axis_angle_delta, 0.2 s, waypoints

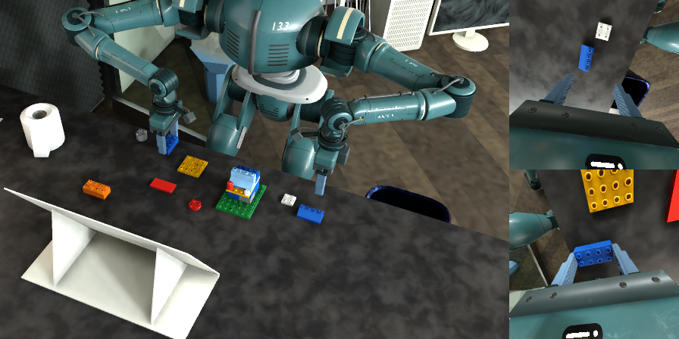R 294 -190 27, 0 0 -100, 100 1 0, 62. L 346 281 122, 0 0 -100, -100 0 0, 74. Base. Camera 1390 462 1169, -67 -24 -70, -37 93 4

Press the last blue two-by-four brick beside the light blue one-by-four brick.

right position: 0.4 2.2 1.9; rotation: 0.00 0.00 1.00 5.0; gripper: 5.3
left position: 0.0 0.0 0.0
base: 0.0 0.0 0.0
